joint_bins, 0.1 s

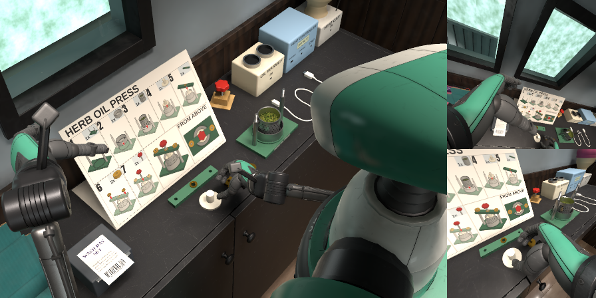R joints -25 12 -5 110 -31 -48 108, 400 -282 70, 57 23 -79, 38 -93 0, 40, tips 15 19 124, 24 74 125, 6 74 125, -10 40 66, -21 39 59. L joints 47 29 -16 114 62 -82 69, 495 66 544, 1 -84 -55, -100 -5 6, 96, tips 15 12 123, 21 -106 124, 4 -106 125, -13 -107 122, -28 -104 102. Torso joints 442. Base. Camera 33 458 1150, 29 -60 -75, -90 -44 0

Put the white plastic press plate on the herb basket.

133 127 127 121 128 130 128 106 128 128 128 128 128 128 128 128 128 128 128 128 128 128 128 128 128 128 128 128 128 128 255 128 128 128 128 128 128 128 128 128 128 128 128 128 128 128 128 128 128 128
